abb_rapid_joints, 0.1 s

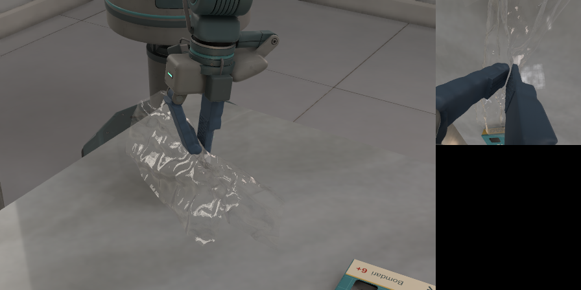R joints 4 65 75 -13 37 -6, 695 -78 570, 4 -14 -99, -22 96 -14, 1. Torso joints 25. Camera 1603 -235 1127, -84 17 -51, 20 98 0
MoveAbsJ [3.8,65.4,75.3,-13.1,36.8,-6.4], vmax, fine, tool0;
g_MoveTo 1.4;
Set_torso [24.8];

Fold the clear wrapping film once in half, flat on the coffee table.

MoveAbsJ [0.6,64.3,80.0,-33.5,32.6,5.9], vmax, fine, tool0;
g_MoveTo 0.0;
